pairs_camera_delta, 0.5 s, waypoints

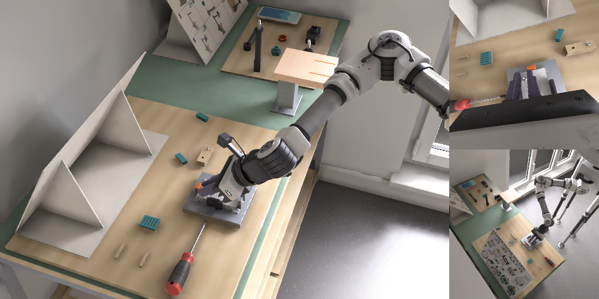R -44 91 1238, -68 32 66, 35 -65 68, 14. Base. Camera 1841, 0 -72 -70

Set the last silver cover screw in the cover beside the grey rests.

position x=+19 y=-68 z=+41 grip=+4 | base forward=+0 left=+0 turn_left=+0.0
